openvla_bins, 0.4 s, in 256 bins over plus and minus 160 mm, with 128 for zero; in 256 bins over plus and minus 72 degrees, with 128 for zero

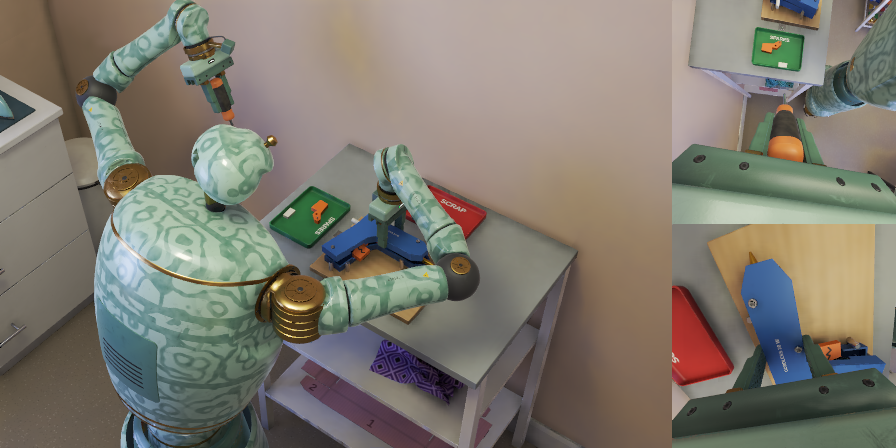R 124 24 2033, 1 72 70, -65 54 -54, 50. L -261 -277 2075, 32 84 44, -67 52 -53, 29. Base. Camera 1514, 0 -71 -70

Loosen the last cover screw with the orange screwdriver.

128 131 133 128 128 128 91 128 128 128 128 128 128 0 128 128 128
